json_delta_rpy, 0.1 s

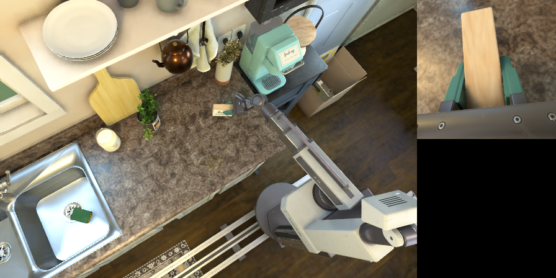R 677 184 1030, 43 71 -56, 86 -52 0, 34. Base. Camera 264 621 2326, 24 -20 -95, -53 -85 4

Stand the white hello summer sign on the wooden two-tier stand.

{"arm": {"position": {"x": -0.2, "y": 0.0, "z": 9.1}, "grip": 0.26}}
